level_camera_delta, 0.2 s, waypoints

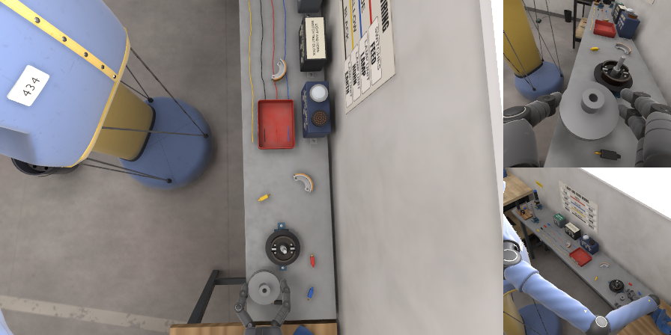R 34 944 -307, 0 60 80, 99 -11 8, 97, tips 0 -54 177, 15 68 178, -15 63 179. Base. Camera 1009, 0 100 8, 100 0 0

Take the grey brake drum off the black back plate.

R499512501500500500485t500516498i500500500m500479500 B500500500
